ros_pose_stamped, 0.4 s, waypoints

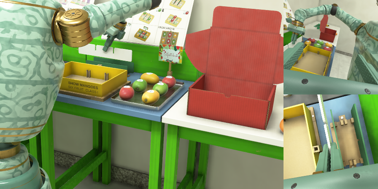R 593 -165 914, 8 45 -89, 99 -14 2, 3. L 346 195 1117, 1 -100 -7, -100 -1 0, 110. Base. Camera -1081 -784 1334, 91 24 -34, 27 -96 4
right_pose: {position: {x: 0.5929, y: -0.1649, z: 0.9141}, orientation: {x: -0.732, y: -0.640, z: -0.182, w: 0.145}}
right_gripper: {position: 0.0032}
left_pose: {position: {x: 0.3464, y: 0.1951, z: 1.1170}, orientation: {x: 0.520, y: -0.513, z: 0.486, w: 0.479}}
left_gripper: {position: 0.1100}
base: {forward: 0.0000, left: 0.0000, turn_left: 0.000}

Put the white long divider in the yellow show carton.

right_pose: {position: {x: 0.4308, y: -0.1417, z: 0.9041}, orientation: {x: -0.731, y: -0.637, z: -0.190, w: 0.154}}
right_gripper: {position: 0.0000}
left_pose: {position: {x: 0.3463, y: 0.1953, z: 1.1170}, orientation: {x: 0.520, y: -0.513, z: 0.486, w: 0.478}}
